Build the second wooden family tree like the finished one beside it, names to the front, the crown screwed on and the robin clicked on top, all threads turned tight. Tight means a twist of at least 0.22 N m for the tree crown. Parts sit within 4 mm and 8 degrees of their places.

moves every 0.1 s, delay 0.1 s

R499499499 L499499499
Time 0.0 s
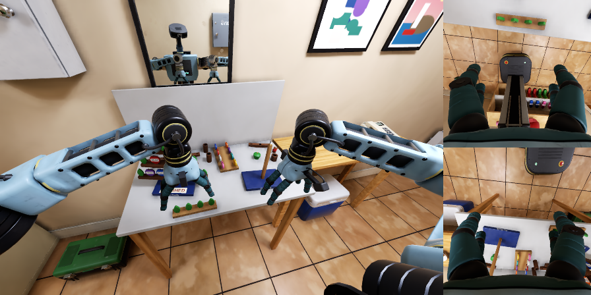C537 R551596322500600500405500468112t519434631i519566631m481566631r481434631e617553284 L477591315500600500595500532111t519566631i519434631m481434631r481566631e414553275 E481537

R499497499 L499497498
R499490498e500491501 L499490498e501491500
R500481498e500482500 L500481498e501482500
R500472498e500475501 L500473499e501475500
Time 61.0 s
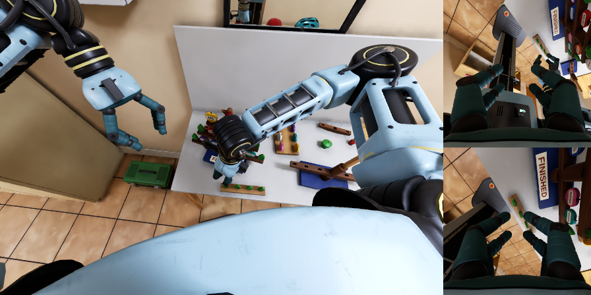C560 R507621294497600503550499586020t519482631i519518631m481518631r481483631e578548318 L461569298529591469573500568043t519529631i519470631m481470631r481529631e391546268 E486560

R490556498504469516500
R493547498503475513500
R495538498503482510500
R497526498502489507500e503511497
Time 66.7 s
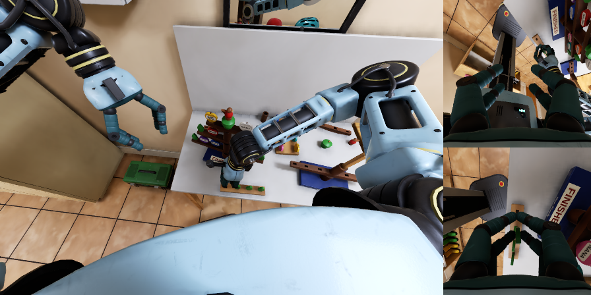C560 R511633295486599490495509599000t519493630i519506630m481511631r481491631e589549314 L461569298529591469573500568043t519529631i519470631m481470631r481529631e391546268 E486560

R542452506490479495500e538476476
R548458509491478500500e547486466
R553465511492479504500e550496457
R557476513494483506500
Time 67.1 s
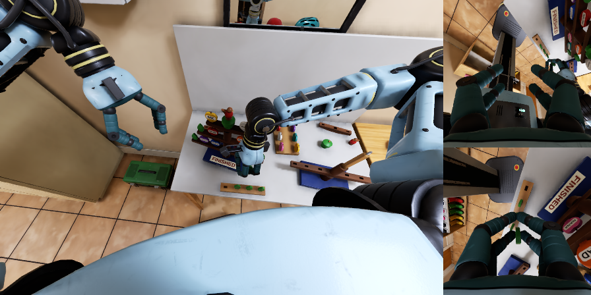C560 R524618297494597478474520594000t519493630i519506630m481511631r481491631e601543306 L461568298529590469573500568043t519529631i519470631m481470631r481529631e392545268 E486560

R560487515497490507500
R560499517501501506500
R559509518505512504500
R558519518509523503500
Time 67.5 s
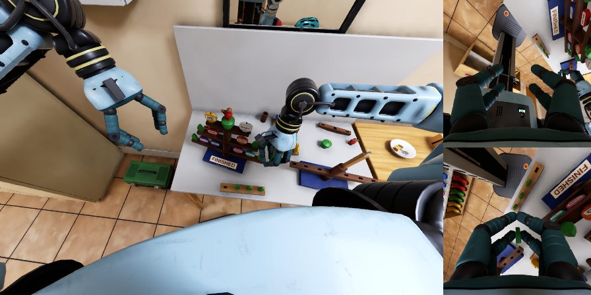C560 R547612304487596474461519590000t519493630i519506630m481511631r481491631e622550278 L461569298529591469573500568043t519529631i519470631m481470631r481529631e391546268 E486560

R556525517512531502500e518522425
R552529515513534502500e510522427
R546530513513533502500
R536528510511527502500
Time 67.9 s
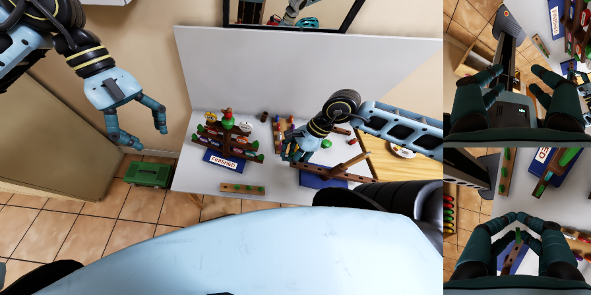C560 R564620310477597491490507599000t519493630i519506630m481511631r481491631e626556258 L461569298529591469573500568043t519529631i519470631m481470631r481529631e391546268 E486560

R527525507508520501500
R516519504505512500500
R507512501503506500500
R502506499
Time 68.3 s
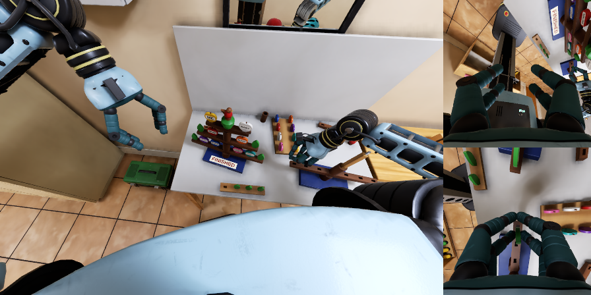C560 R575630314474596508518497598000t519493630i519506630m481511631r481491631e626558245 L461569299529591469573500568043t519529631i519470631m481470631r481529631e391546268 E486560

hold
R500500499
hold
hold
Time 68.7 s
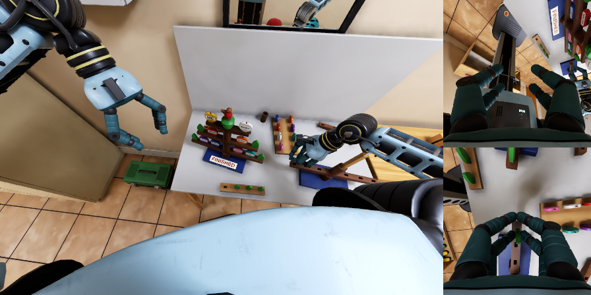C560 R575631314474596509519496598000t519493630i519506630m481511631r481491631e626558245 L461569298529591469573500568043t519529631i519470631m481470631r481529631e391546268 E486560

hold
hold
R499499499
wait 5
R499501499
R499503499
R499506498
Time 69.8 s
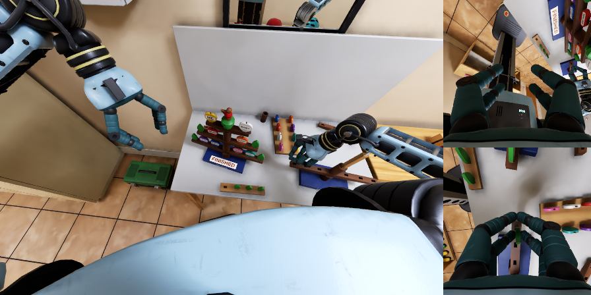C560 R575632314474596509519496598000t519493630i519506630m481511631r481491631e626558245 L461569298529591469573500568043t519529631i519470631m481470631r481529631e391546268 E486560

R499509498
R500509498e501494507
R500509499
R500507499
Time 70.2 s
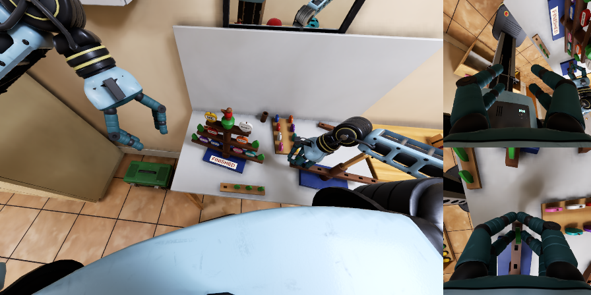C560 R575635314474596509519496598000t519493630i519506630m481511631r481491631e626558246 L461569298529591469573500568043t519529631i519470631m481470631r481529631e391546268 E486560

R499507499
R499505499
R499504499e501495506
hold
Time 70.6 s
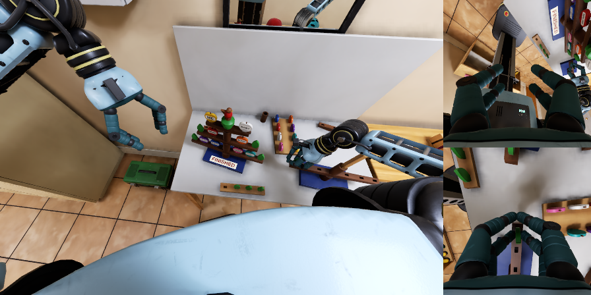C560 R575637314474596509519496598000t519493630i519506630m481511631r481491631e626556248 L461569298529591469573500568043t519529631i519470631m481470631r481529631e391546268 E486560

hold
hold
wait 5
R500500499
Rt500499500i500500499m500497499r500502499
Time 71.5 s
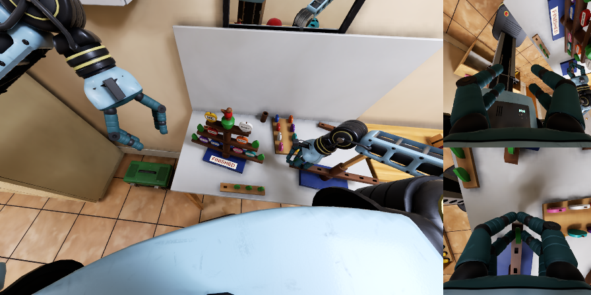C560 R575638314474596509519496598000t519493630i519506630m481511631r481491631e626555249 L461569298529591469573500568043t519529631i519470631m481470631r481529631e391546268 E486560

Rt500493501i500507501m500503500r500496500
Rt500490501i500512501m500506500r500491500
Rt500491501m500507500r500491500
Rt500495500r500494500
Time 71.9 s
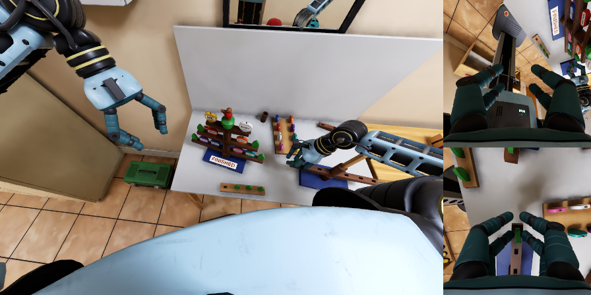C560 R575638314474596509519496598015t519484631i519515631m481516631r481484631e626555249 L461569298529591469573500568043t519529631i519470631m481470631r481529631e391546268 E486560

hold
Rm500501500
R499499499
R499495499
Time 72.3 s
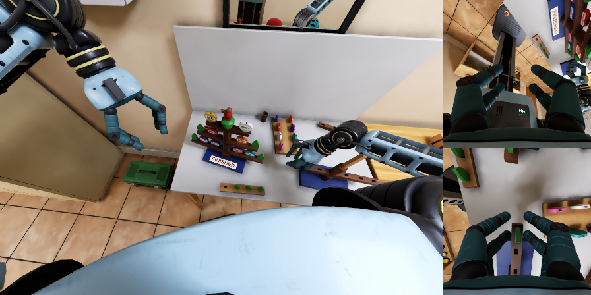C560 R575638314474596509519496598020t519482631i519518631m481519631r481482631e626555249 L461569298529591469573500568043t519529631i519470631m481470631r481529631e391546268 E486560

R499490499
R499482499
R498475499499500499500
R491469500497500499500
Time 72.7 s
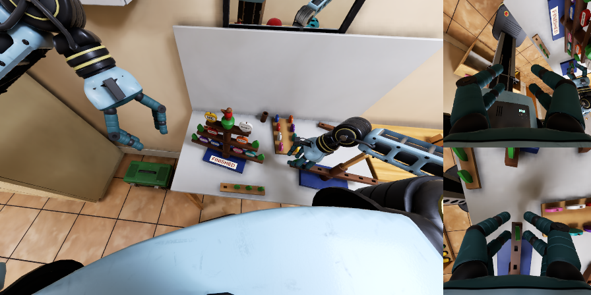C560 R574632314475596509519496598020t519482631i519518631m481519631r481482631e626555247 L461569298529591469573500568043t519529631i519470631m481470631r481529631e391546268 E486560

R482466501494501498500
R470466502491500496500
R460467501488499494500
R452469496486497491500
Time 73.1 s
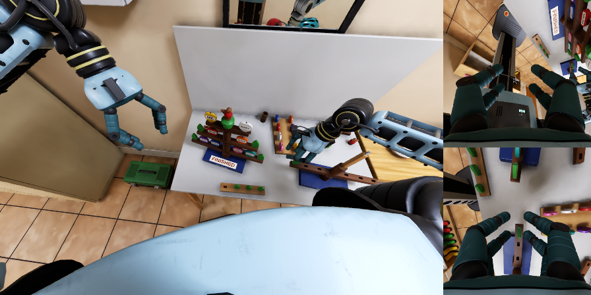C560 R565620315479598499520505598020t519482631i519518631m481519631r481481631e626553258 L461569299529591469573500568043t519529631i519470631m481470631r481529631e391546269 E486560

R448472489487494488500
R447474480489490484500
R449476472492486482500e462479579
R453481469496484482500e452475574 L499499498
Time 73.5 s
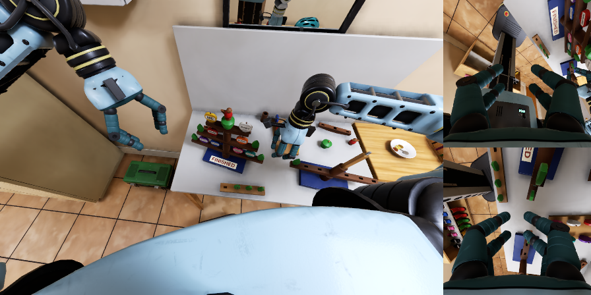C560 R547610308499599484511516598020t519482631i519518631m481519631r481481631e617548286 L461569298529591469573500568043t519529631i519470631m481470631r481529631e391546268 E486560

R459489470500484483500e445477565
R463502476503487488500
R467516483505492493500
R470532488506498500500
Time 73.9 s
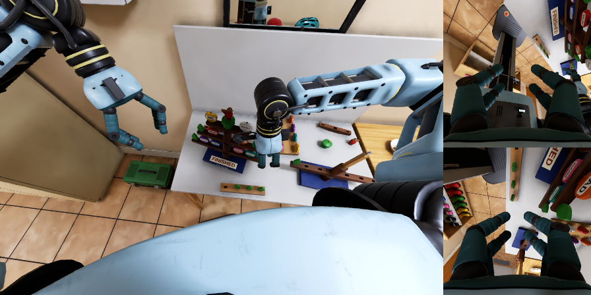C560 R534610300519597488497513599020t519482631i519518631m481519631r481481631e599542307 L461568298529591469573500568043t519529631i519470631m481470631r481529631e392545268 E486560

R472543490507502505500
R471551489506505509500
R471554487506506511500
R472553486505507511500
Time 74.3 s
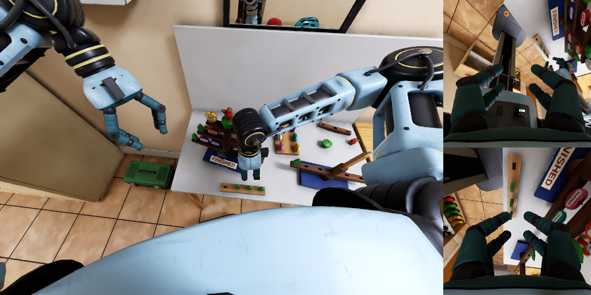C560 R523627297512599495501505600020t519482631i519518631m481519631r481481631e588549314 L461568298529591469573500568043t519529631i519470631m481470631r481529631e391545268 E486560

R474550487505506510500e479528508
R479543489504505509500
R485536492503503507500
R492525495
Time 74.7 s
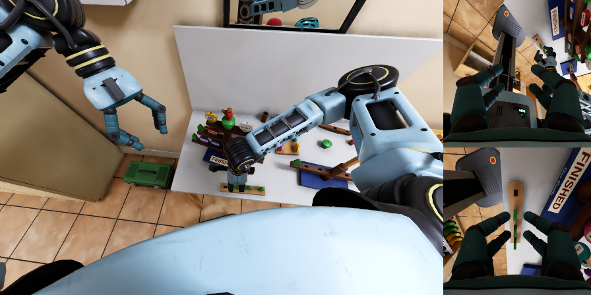C560 R515642293503600499507501600020t519482631i519518631m481519631r481481631e581557317 L461569298529591469573500568043t519529631i519470631m481470631r481529631e392546268 E486560

R497516498
hold
R501503499500501501500
hold
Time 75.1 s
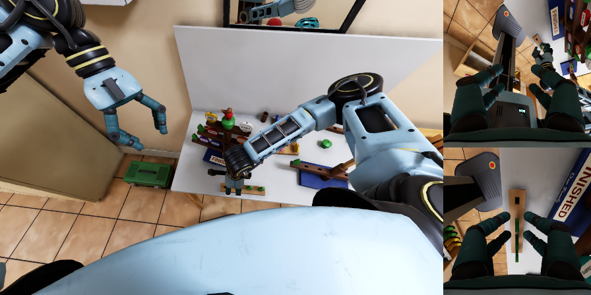C560 R514647292501600500508500600020t519482631i519518631m481519631r481481631e579562317 L461569298529591469573500568043t519529631i519470631m481470631r481529631e391546268 E486560

hold
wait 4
R501500500
hold
hold
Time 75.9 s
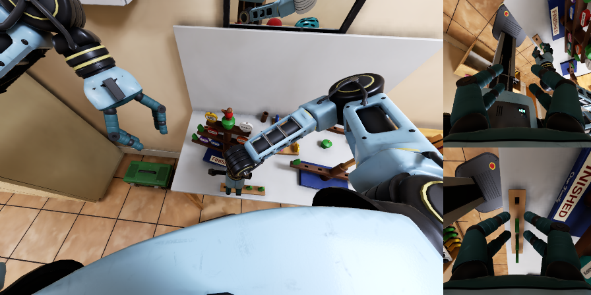C560 R514647293500600500508500600020t519482631i519518631m481519631r481481631e580562316 L461569298529591469573500568043t519529631i519470631m481470631r481529631e391546268 E486560

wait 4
R500502499
R500505499
R500510499
R501513499
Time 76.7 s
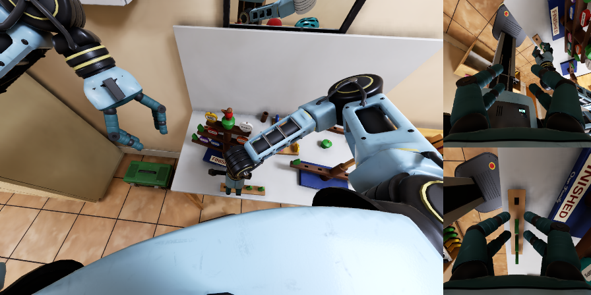C560 R514649293500600500509500600020t519482631i519518631m481519631r481481631e579563316 L461569298529591469573500568043t519529631i519470631m481470631r481529631e391546268 E486560

R501516499
R501516499
R500513498
R500509499
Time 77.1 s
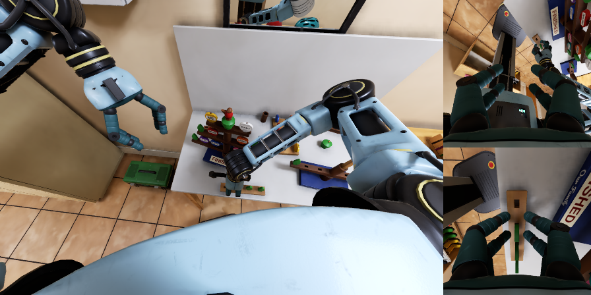C560 R514654293500600500508500600020t519482631i519518631m481519631r481481631e578565316 L461569298529591469573500568043t519529631i519470631m481470631r481529631e391546268 E486560

hold
hold
hold
Rt500505500i500495500m500494500r500506500
hold
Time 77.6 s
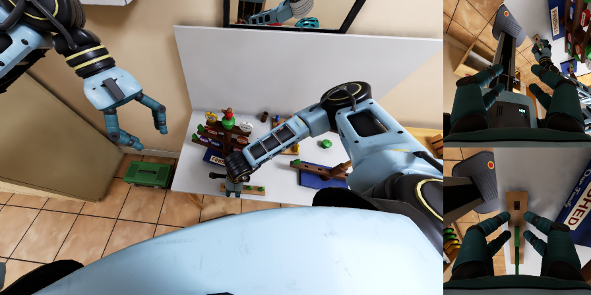C560 R514656293500600500508500600018t519483631i519517631m481518631r481482631e578566316 L461569298529591469573500568043t519529631i519470631m481470631r481529631e391546268 E486560

Rt500505500i500495500r500506500
Rt500505500i500495500m500494500r500506500
Rt500505500i500495500m500494500r500506500
Rt500505500i500495500m500494500r500506500
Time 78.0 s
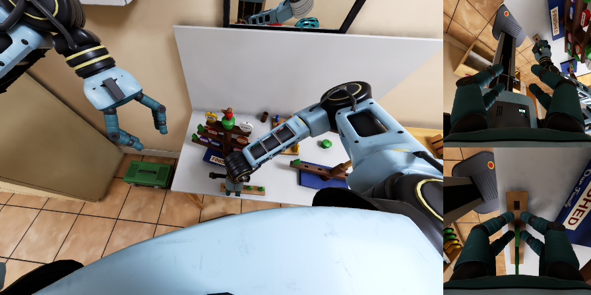C560 R514656293500600500508500600005t519490631i519511631m481511632r481489632e578566316 L461569298529591469573500568043t519529631i519470631m481470631r481529631e391546268 E486560

Rt500505500i500495500m500500499r500501499
Rt500505500i500495500m500500499
Rt500503499i500495498m500491497r500509497
R500496499t500510494i500484491m500479490r500521490
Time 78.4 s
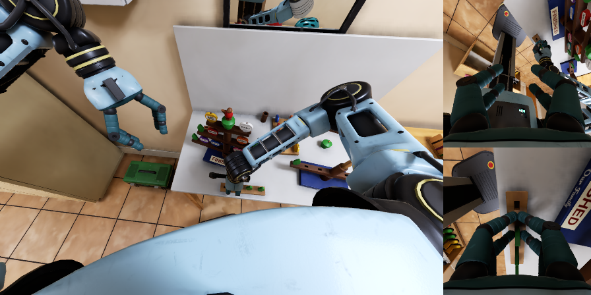C560 R514656293500600500509500600000t519494631i519507632m481511631r481490631e578566316 L461569298529591469573500568043t519529631i519470631m481470631r481529631e391546268 E486560

R500492499t500505497i500491495m500487495r500513495
R500486499t500501499i500497498m500493497r500507497
R500483499t500500499i500498498
R500483499
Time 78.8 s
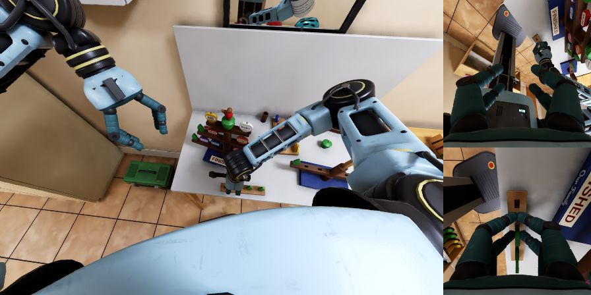C560 R514653292500600500509500600000t519494630i519507630m481510632r481490632e578565316 L461569298529591469573500568043t519529631i519470631m481470631r481529631e391546268 E486560

R501487499
R501493499i500498499
hold
Rt500501500
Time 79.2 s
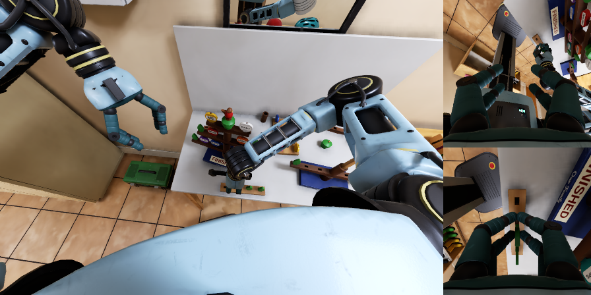C560 R514648292500600500508500600000t519493630i519507630m481510632r481490632e580563316 L461569298529591469573500568043t519529631i519470631m481470631r481529631e391546268 E486560

hold
Rt500502499i500497499
R501499499t500502499
R504494500499500500500
R509488501497499500500
R516478503495499499500
R524469505492499498500
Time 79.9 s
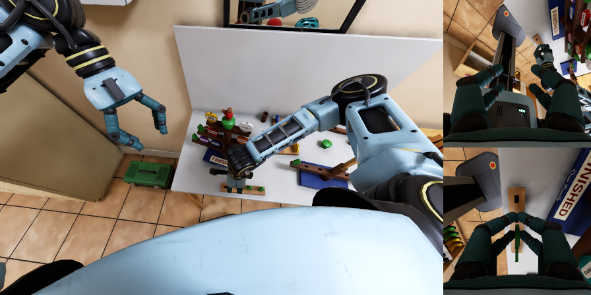C560 R516646293500600498508502600000t519494630i519507630m481510632r481490632e584560315 L461569298529591469573500568043t519529631i519470631m481470631r481529631e391546268 E486560

R531460507490499498500
R537453508488499498500
R539449508487499498500
R540449507487500497500
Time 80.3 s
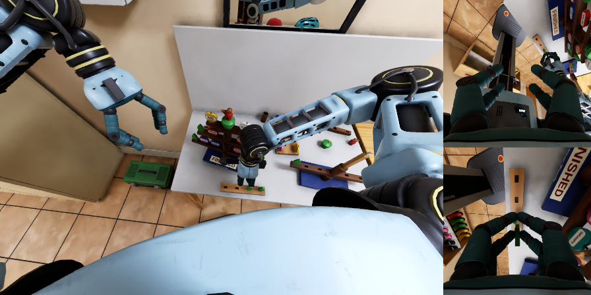C560 R525633295502599488507512599000t519494630i519507630m481510632r481490632e596553310 L461569298529590469573500568043t519529631i519470631m481470631r481529631e391546268 E486560

R542453508488504497500
R545459510491510496500
R550468513494519494500
R555477515497527491500
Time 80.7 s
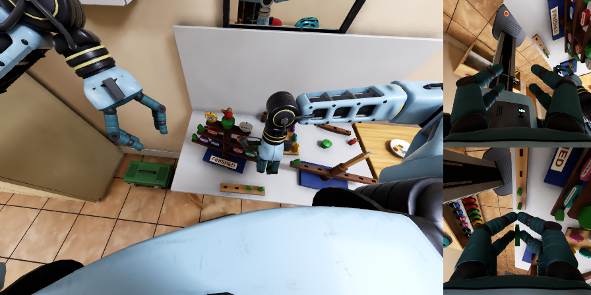C560 R543614299503596473515527595000t519494630i519507630m481510632r481490632e615547291 L461569298529590469573500568043t519529631i519470631m481470631r481529631e391546268 E486560

R559486517500536489500
R562491518503541488500
R564494519504545488500
R564495519505546488500e512514453
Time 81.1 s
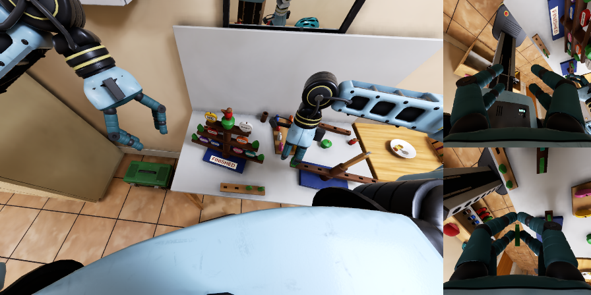C560 R564609306501596472558522579000t519494630i519507630m481510632r481490632e624551272 L461569298529591469573500568043t519529631i519470631m481470631r481529631e391546268 E486560

R564495519504546489500e508515460
R564495519504546489500
R564495519504547490500
R564495518504547490500
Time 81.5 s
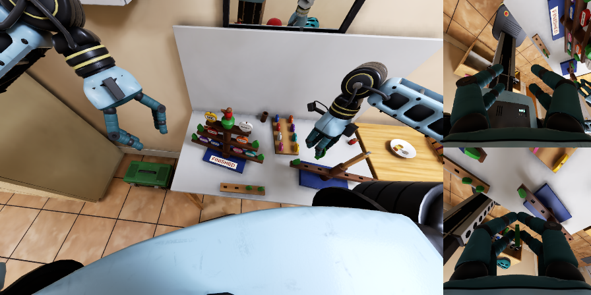C560 R584608312498597477590512541000t519494630i519507630m481510632r481490632e626555261 L461569298529591469573500568043t519529631i519470631m481470631r481529631e391546268 E486560

R563496517504547491500
R563498513504547491500e500504487
R561503506504547492500e500505485
R559508498503548492500e499507483
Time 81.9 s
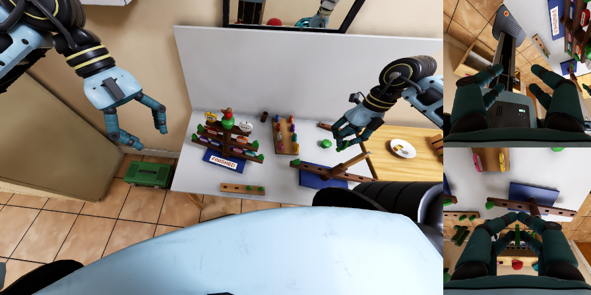C560 R606606319495598483599502484000t519494630i519507630m481510632r481490632e626556254 L461569298529591469573500568043t519529631i519470631m481470631r481529631e391546268 E486560

R556515487502548493500e498508478
R553520479502548494500e497508475
R551524473502548494500e496508472
R550525470502548494500e495508473
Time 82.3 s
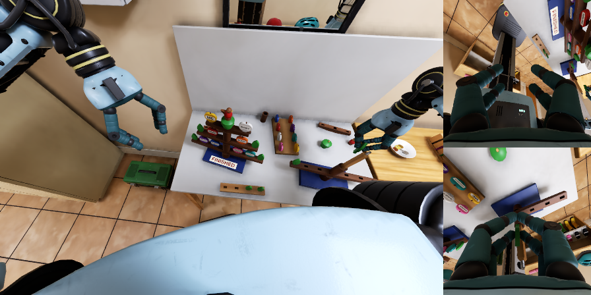C560 R629612316494599490567496426000t519494630i519507630m481510632r481490632e625560243 L461569298529591469573500568043t519529631i519470631m481470631r481529631e391546268 E486560

R550525466502547494500e493509472
R548525463503546494500e491510470
R544525463504542494500e491510473
R539525465504537495500e491510477
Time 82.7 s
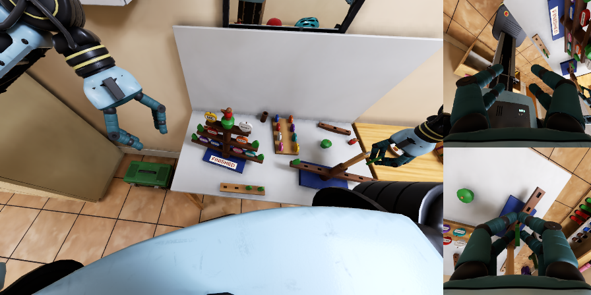C560 R647622304495600496515497401000t519494630i519507630m481510632r481490632e622564233 L461569299529591469573500568043t519529631i519470631m481470631r481529631e391546268 E486560

R530523471503529496500e492509483
R521520478502521496500
R512515487501512497500
R505511493
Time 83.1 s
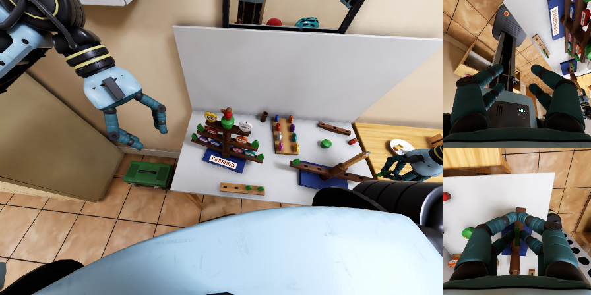C560 R657630295499600500481500402000t519494630i519507630m481510632r481490632e620566228 L461569299529591469573500568043t519529631i519470631m481470631r481529631e391546269 E486560

R502505497
hold
hold
hold
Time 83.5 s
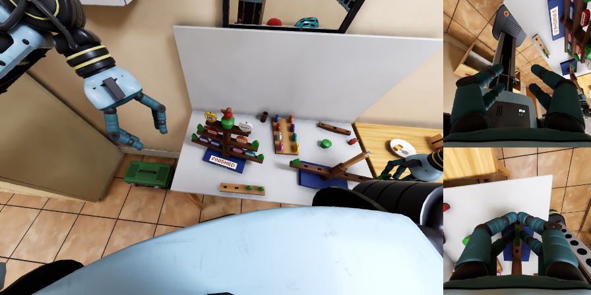C560 R658632294500600501479501402000t519494630i519507630m481510632r481490632e620566228 L461569299529591469573500568043t519529631i519470631m481470631r481529631e391546268 E486560

hold
hold
R498499499
hold
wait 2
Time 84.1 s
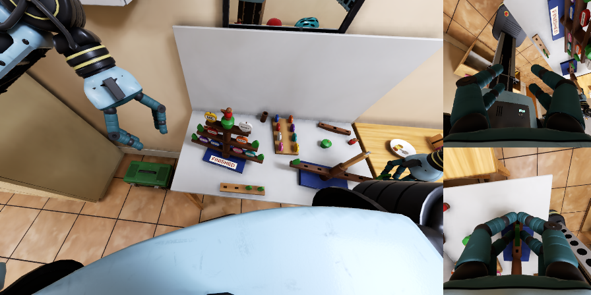C560 R658632294500600501479501402000t519494630i519507630m481510632r481490632e620566228 L461569299529591469573500568043t519529631i519470631m481470631r481529631e391546268 E486560

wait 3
R499501498501501500500
R499503498501502500500
R499506497501503500500
R499508497
R500509498
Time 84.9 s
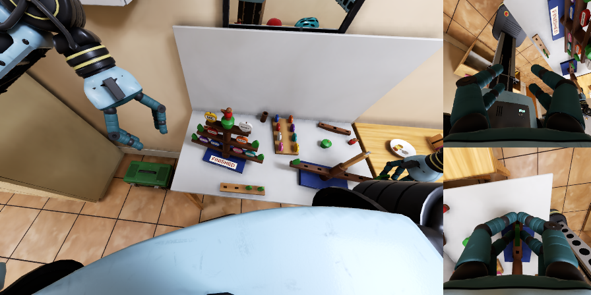C560 R658634294500600501476501403000t519494630i519507630m481510632r481490632e619567228 L461569299529591469573500568043t519529631i519470631m481470631r481529631e391546268 E486560

R500509499
R499508499
R499507499
R499505499
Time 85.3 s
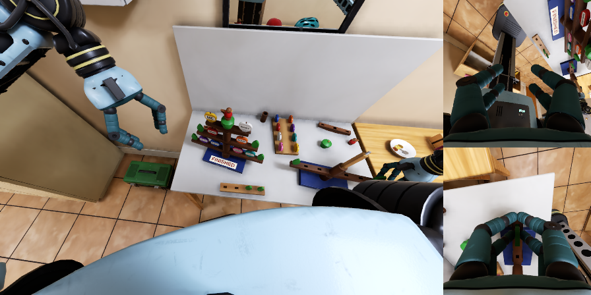C560 R658637294500600501476501403000t519494630i519507630m481510632r481490632e619567228 L461569299529591469573500568043t519529631i519470631m481470631r481529631e391546268 E486560

R499504499e499505501
hold
hold
hold
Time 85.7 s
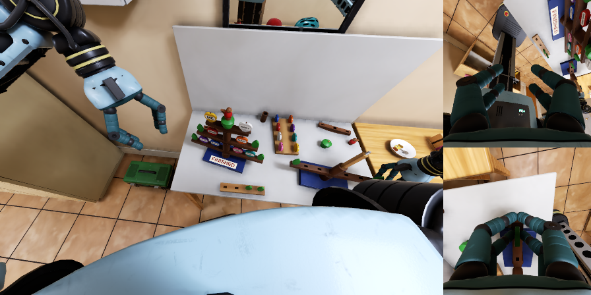C560 R658639294500600502476501403000t519494630i519507630m481510632r481490632e619569228 L461569299529591469573500568043t519529631i519470631m481470631r481529631e391546268 E486560

hold
hold
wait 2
Rt500501500
Rt500498500i500501500m500496498r500504498
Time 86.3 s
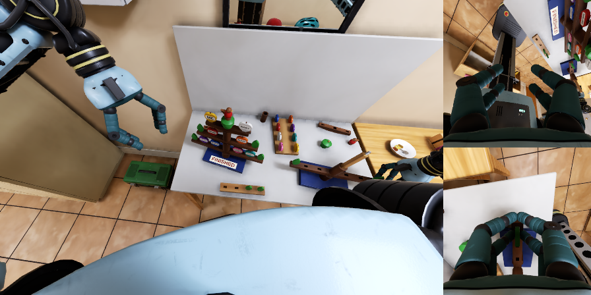C560 R658639294500600502476501403000t519493630i519507630m481510632r481490632e619569228 L461569299529591469573500568043t519529631i519470631m481470631r481529631e391546268 E486560

Rt500493501i500506501m500502499r500497499
Rt500490501i500510501m500507499r500493499
Ri500509501m500507500r500493500
hold
Rt500498500r500497500
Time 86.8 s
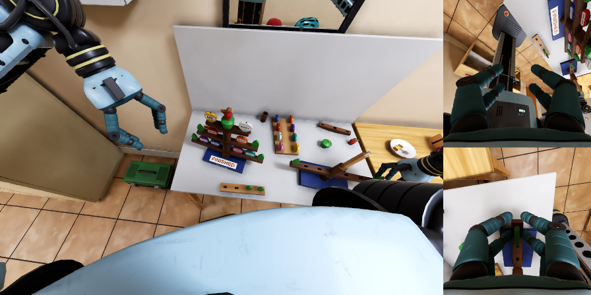C560 R658639294500600502476501403014t519484631i519515631m481515631r481485631e619569228 L461569299529591469573500568043t519529631i519470631m481470631r481529631e391546268 E486560

Rm500501500
hold
R499496499
R499490499
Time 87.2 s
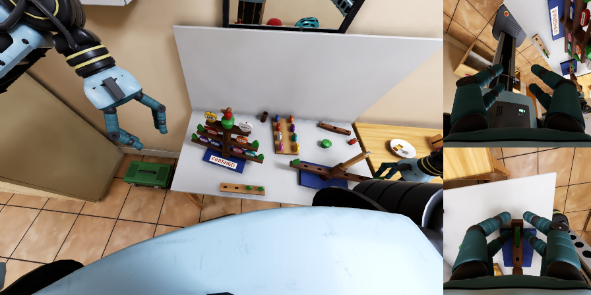C560 R658639294500600502476501403018t519482631i519517631m481518631r481482631e619569228 L461569299529591469573500568043t519529631i519470631m481470631r481529631e391546268 E486560

R499482499
R498476501500499499500i500501500
R493472507500495499500
R487472515500489499500e504493505
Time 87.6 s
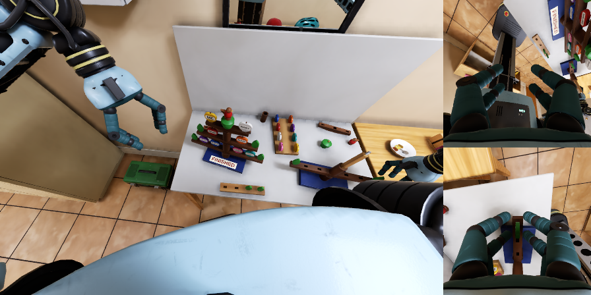C560 R658634294500600502476502403019t519482631i519517631m481518631r481482631e619567227 L461569299529591469573500568043t519529631i519470631m481470631r481529631e391546268 E486560

R479476526500481499500e506496513
R472483535499474499500e508496520
R466491543500469499500e510494527
R461498547500466499500e510494532
